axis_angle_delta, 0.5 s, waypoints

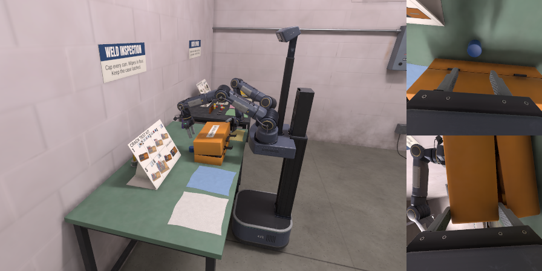R 359 -69 125, 35 93 -3, -10 0 -100, 95. L 586 168 135, -29 2 -96, -1 -100 -2, 67. Base. Camera 148 1643 804, 21 -89 -40, -97 -24 2

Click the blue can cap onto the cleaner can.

right position: 0.2 -0.1 -0.1; rotation: -0.38 0.87 -0.31 0.4; gripper: 9.2
left position: 0.1 0.0 -4.6; rotation: 0.12 0.99 0.00 4.7
